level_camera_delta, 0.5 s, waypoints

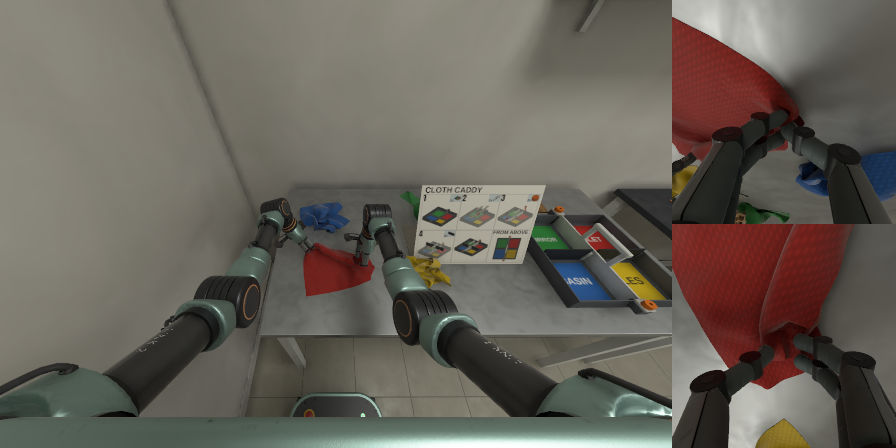R 95 719 455, -12 99 -3, 0 3 100, 19, tips 0 -18 146, 12 17 147, -12 17 147. L -105 711 505, 34 94 8, -55 13 82, 0, tips 0 5 145, 12 -5 148, -12 -6 145. Base. Head 0 49. Camera 1551, 0 75 66, 100 0 0

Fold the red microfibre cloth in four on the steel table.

R500513500500500500501t500500501i500500500m500500500 L500500500t500480488i500520490m500515493 B500500500
